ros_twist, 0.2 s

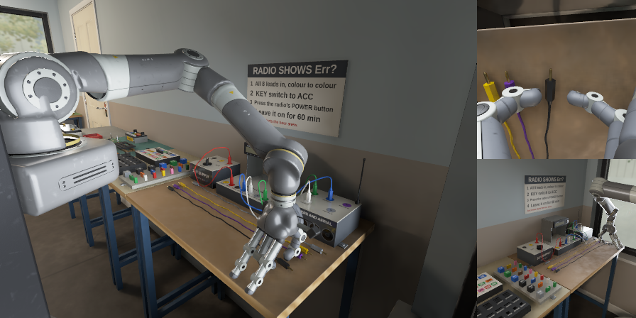R 303 -423 869, 0 -1 -100, -84 55 0, 35, tips 0 -33 158, 30 122 159, 0 25 160, -30 121 160. Base. Camera -263 -508 1323, 90 32 -29, 34 -94 1

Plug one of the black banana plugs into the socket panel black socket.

twist: {linear: {x: 0.010, y: -0.008, z: -0.014}, angular: {x: 0.00, y: 0.00, z: 0.00}}
gripper: {position: 0.026}
thumb: {thumb_x: 0.000, thumb_y: 0.024, thumb_z: 0.000}
index: {index_x: 0.000, index_y: 0.000, index_z: 0.000}
middle: {middle_x: 0.000, middle_y: -0.014, middle_z: 0.000}
ring: {ring_x: 0.000, ring_y: 0.000, ring_z: 0.000}
cmd_vel: {linear: {x: 0.000, y: 0.000}, angular: {z: 0.00}}
